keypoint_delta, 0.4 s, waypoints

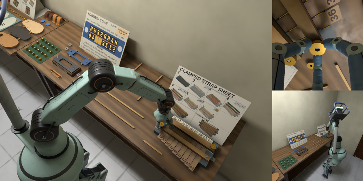R 146 1064 584, 1 100 0, -99 1 13, 24, tips 0 -20 145, 17 10 145, -17 10 145. Base. Camera 1954, 0 79 61, 100 0 0

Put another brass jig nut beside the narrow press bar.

R500503500482501493517500506t500511495i487493493m513493494
